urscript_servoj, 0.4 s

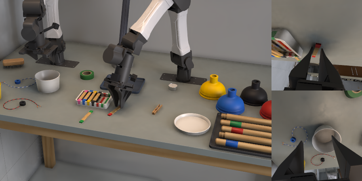R joints 11 -1 108 76 90 12, 266 -250 115, -5 -1 -100, 1 100 -1, 75. L joints 33 10 122 20 99 15, 374 110 14, 48 -13 -87, 28 96 1, 22. Camera 1811 597 890, -85 -25 -47, -28 96 0
servoj([0.1980, -0.0174, 1.8769, 1.3311, 1.5719, 0.2076]) # right
rq_move(0) # right
servoj([0.5837, 0.1664, 2.1267, 0.3490, 1.7258, 0.2628]) # left
rq_move(180) # left

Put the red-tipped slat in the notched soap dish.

servoj([0.5830, 0.1651, 2.1307, 0.3409, 1.7161, 0.2602]) # left
rq_move(220) # left
